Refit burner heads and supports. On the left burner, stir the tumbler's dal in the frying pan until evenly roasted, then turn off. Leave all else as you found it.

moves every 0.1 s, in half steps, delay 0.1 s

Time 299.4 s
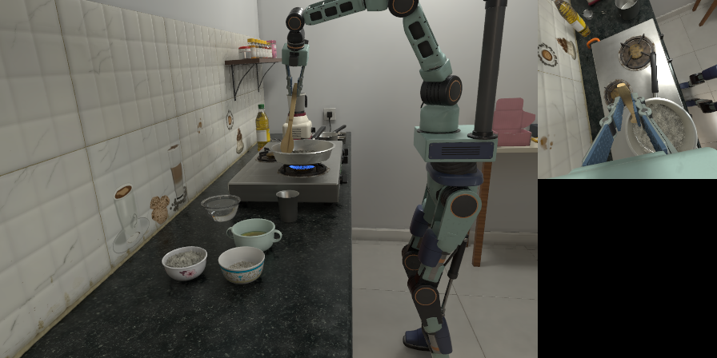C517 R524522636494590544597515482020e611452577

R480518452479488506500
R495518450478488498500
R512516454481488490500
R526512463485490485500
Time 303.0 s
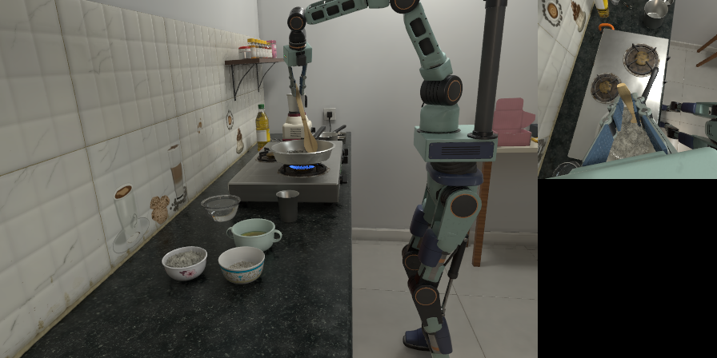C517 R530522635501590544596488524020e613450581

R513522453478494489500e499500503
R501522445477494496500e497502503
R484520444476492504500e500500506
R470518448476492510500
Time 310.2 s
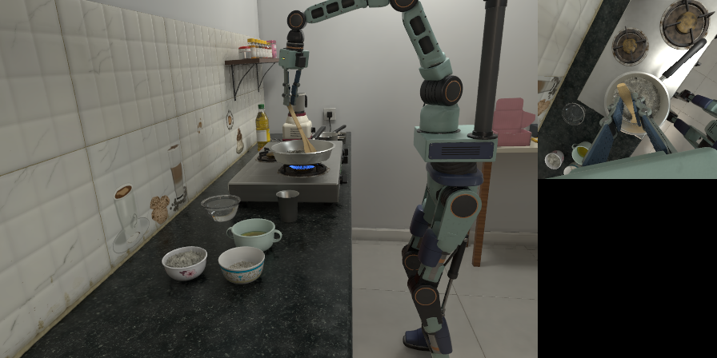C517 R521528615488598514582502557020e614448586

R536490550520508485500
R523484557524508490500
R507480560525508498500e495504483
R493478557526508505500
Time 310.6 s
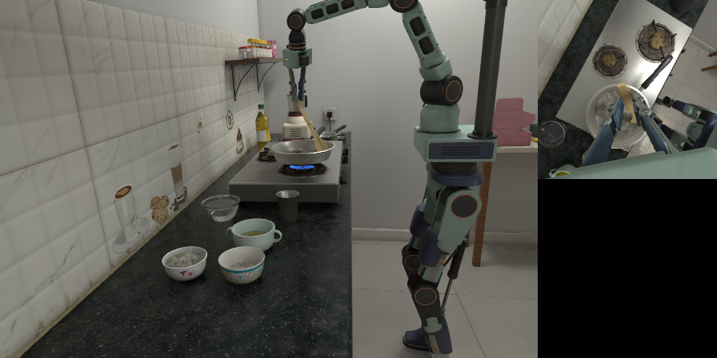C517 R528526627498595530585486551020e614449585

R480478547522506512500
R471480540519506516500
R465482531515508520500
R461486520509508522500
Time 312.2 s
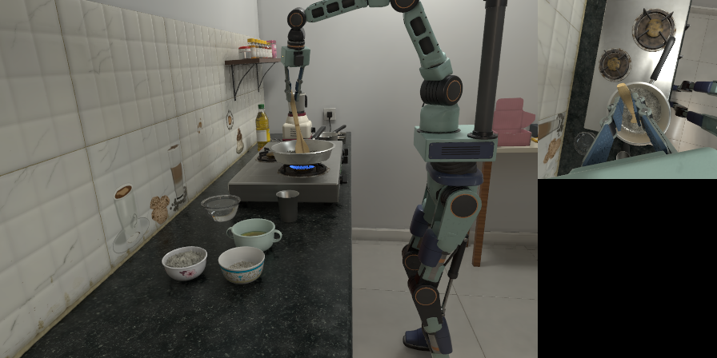C517 R524525623493596525597501524020e614449584

R524484544518510491500
R500482543518508501500
R482490520510510509500
R479500496499510513500
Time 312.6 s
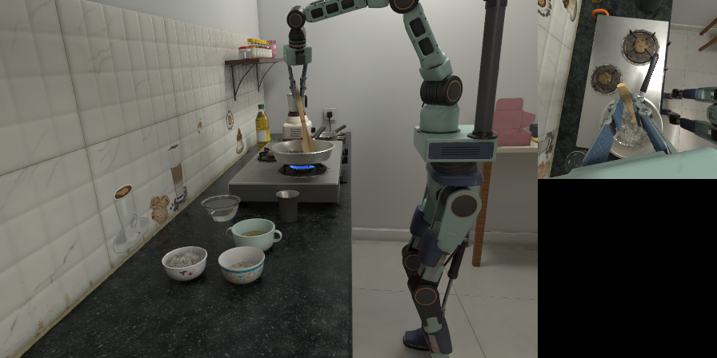C517 R528522632498593536598495517020e613450582

R487504488
R495502493
R499500498498500501500
hold
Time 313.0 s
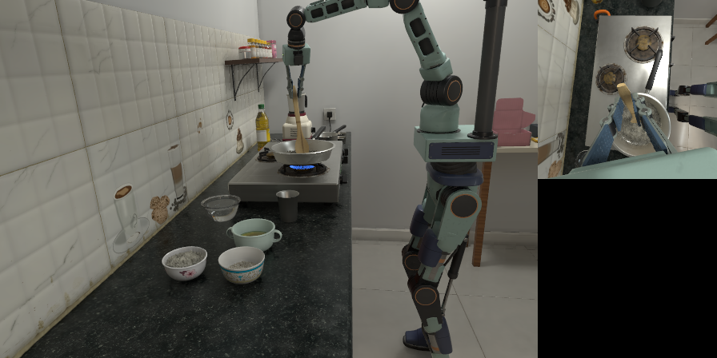C517 R525523630495594535599500514020e613450582

hold
hold
hold
hold
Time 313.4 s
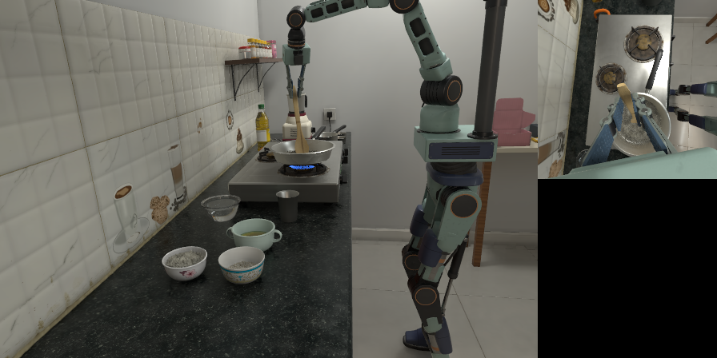C517 R525523630495594535599500513020e613450582

R519496510506504493500
R539496516509508485500
R548502500501510482500
R545512477489510483500
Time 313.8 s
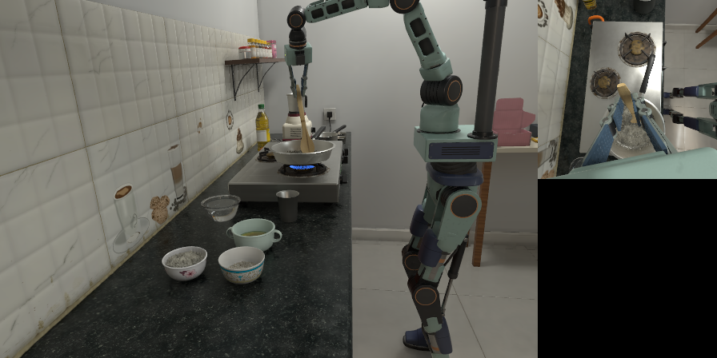C517 R531522632502593538599493510020e613450582

R529518460481510490500
R512522450480512498500e497502499
R492520449481512506500e497502497
R474518457482512514500e499500498
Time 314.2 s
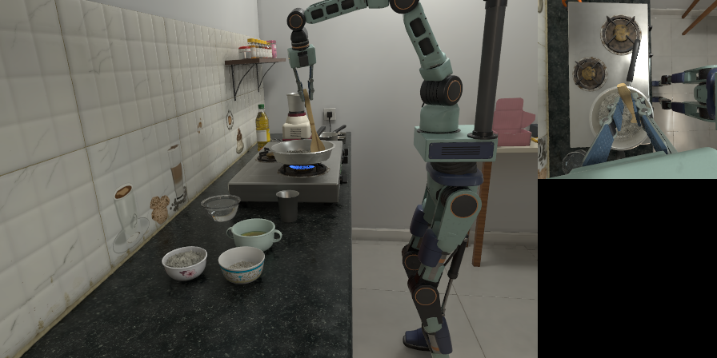C517 R536526623510596525599489503020e613450582

R462512475489512520500
R456504492496510521500
R453496506503510523500
R454492521509512522500
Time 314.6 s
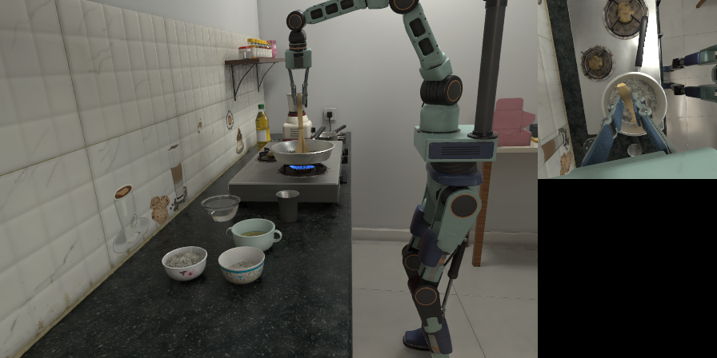C517 R527528618498598518600503495020e613450582

R467488535514512518500
R478484546519512514500
R493480551520510507500
R505480550520510502500
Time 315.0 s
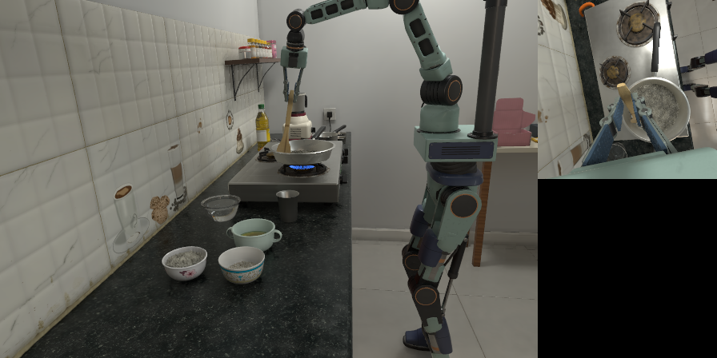C517 R521525626488595530598516487020e613450580

R518482549521510498500
R529482544520512492500
R539484536518512486500e492510481
R546486529515512483500e493510483
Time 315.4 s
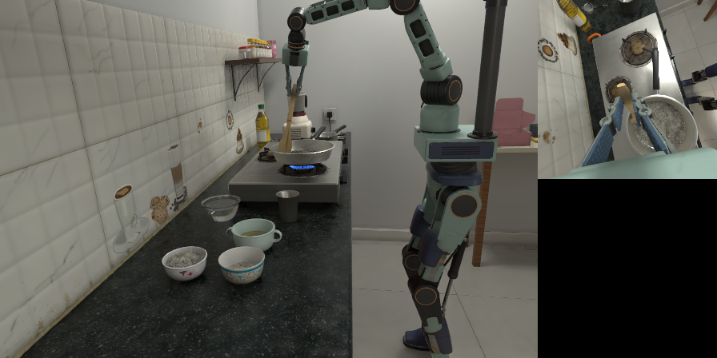C517 R525521636494590544597515482020e613451579

R554490517510512481500e495506489
R557492507504512479500e496504495
R556498494498512479500e497502497
R553502482494512479500
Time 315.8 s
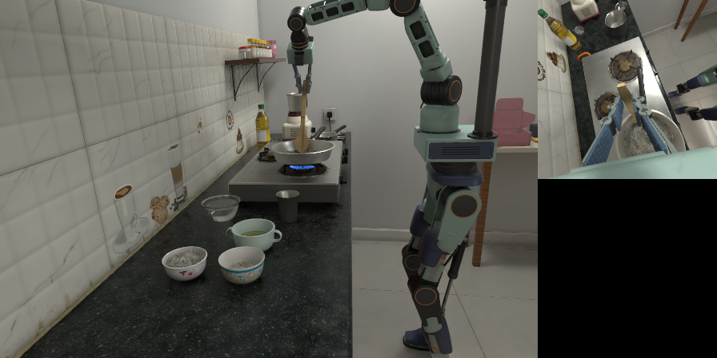C517 R537519640511587549596503474020e612452576

R546504470489510483500
R541508462483510485500
R533510454480512489500
R521514450480512493500
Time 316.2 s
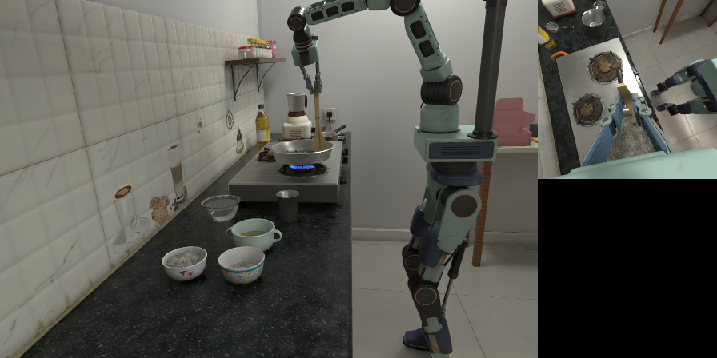C517 R547521633525589539594489467020e612452577

R508516447480512499500
R498518447480512504500
R485520452480512510500
R472520458482512514500e500500500
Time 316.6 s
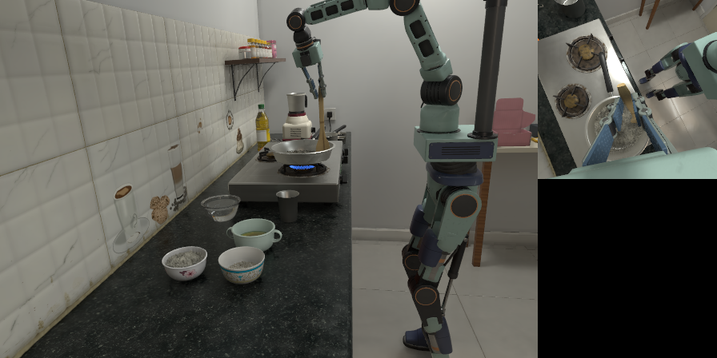C517 R548524621527593524591484461020e612451578

R464516469488512518500e499502498
R456512483494512522500e502500499
R456506503503510523500
R459498521510510520500
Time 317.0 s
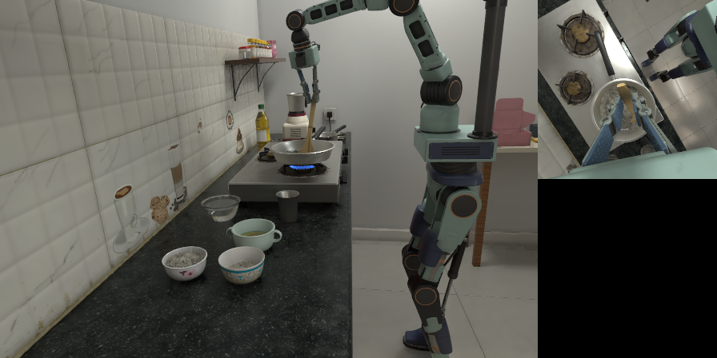C517 R540527616515598515588493454020e612452578

R471490536517512515500
R484486545522512511500
R503482549523510504500
R520478548522510495500
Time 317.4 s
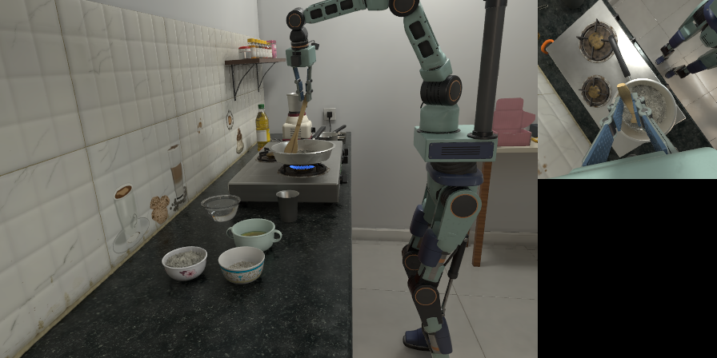C517 R534525624508596526584508447020e612452577

R535480538519510488500
R547482524512510482500e494508485
R553488502504510479500
R550492486496510480500
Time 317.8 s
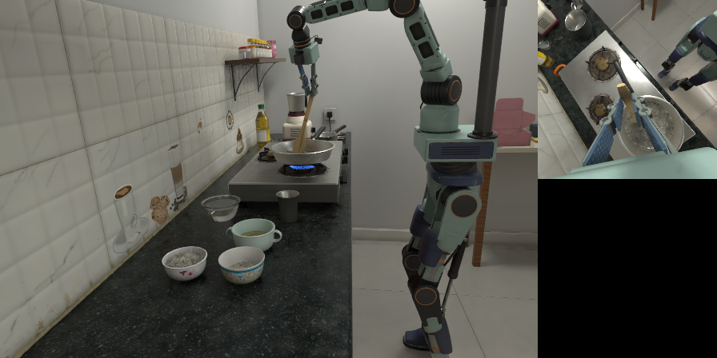C517 R543521631519591536581507441020e611453574

R536502466488510487500
R517508456483510496500
R492510471489510505500
R477508492498510512500
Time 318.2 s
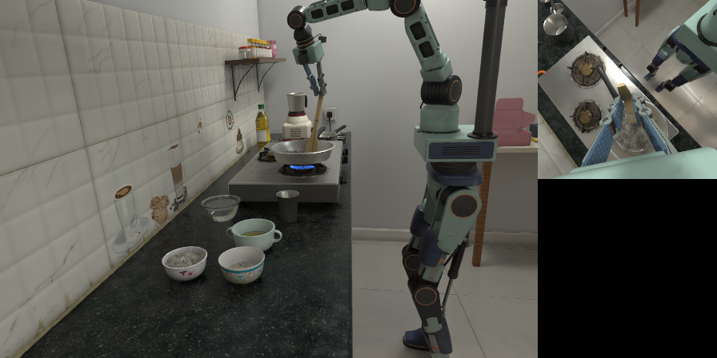C517 R549522624527592527577496436020e612452574

R482504503
R494500500500502504500
hold
R500500500
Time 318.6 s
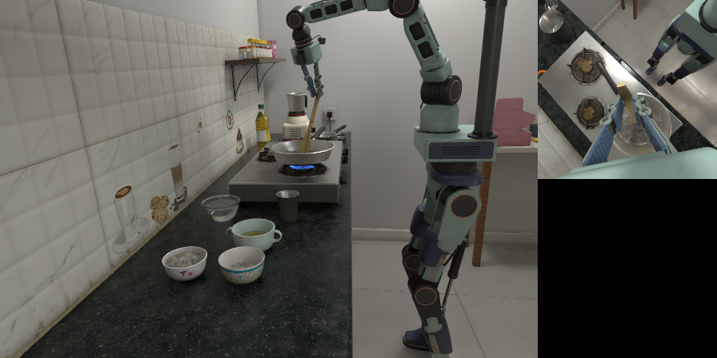C517 R546523624523594526574500433020e611453575

hold
hold
hold
hold
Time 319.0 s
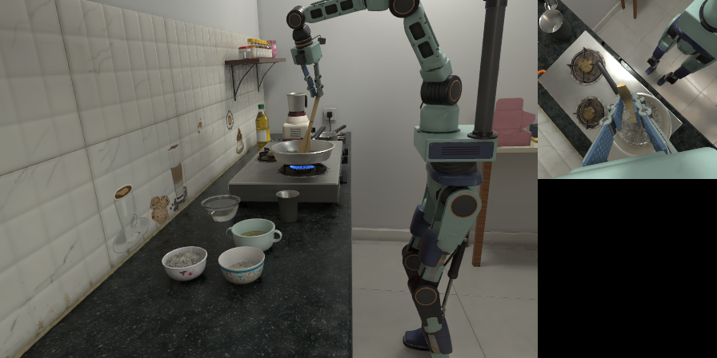C517 R546523624523594526574500433020e611453575

hold
R498500496
R496506480492496501500
R496512465483492501500
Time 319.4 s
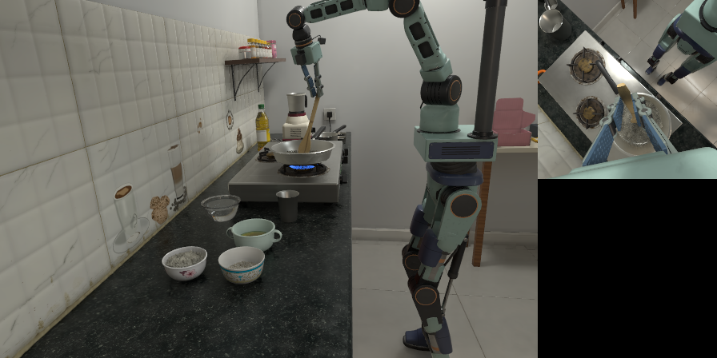C517 R545523623523594525574500433020e611453575

R514506471484490492500
R531498487489490485500
R537490511501490482500e497502497
R534486529510490483500e494506492
